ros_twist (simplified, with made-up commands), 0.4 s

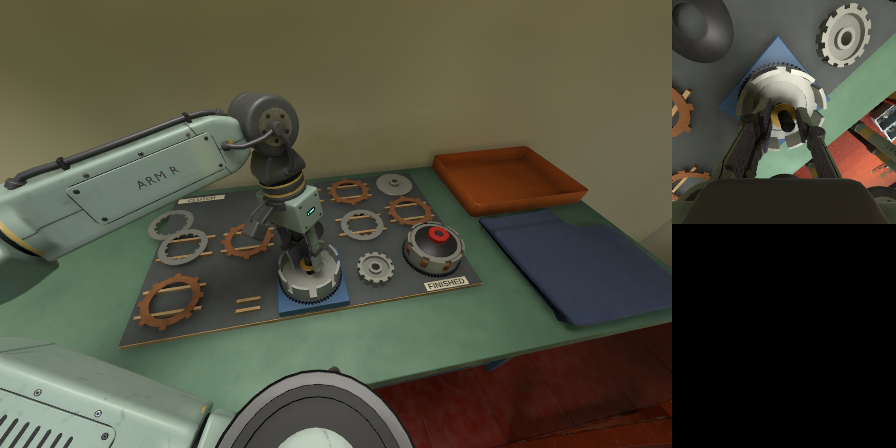R 522 -16 936, -14 -13 -98, -69 -70 19, 31. Base. Camera 235 -15 1313, 69 -13 -71, -18 -98 0

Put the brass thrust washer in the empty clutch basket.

twist: {linear: {x: 0.000, y: 0.000, z: -0.023}, angular: {x: 0.00, y: 0.00, z: 0.00}}
gripper: {position: 0.028}
cmd_vel: {linear: {x: 0.000, y: 0.000}, angular: {z: 0.000}}
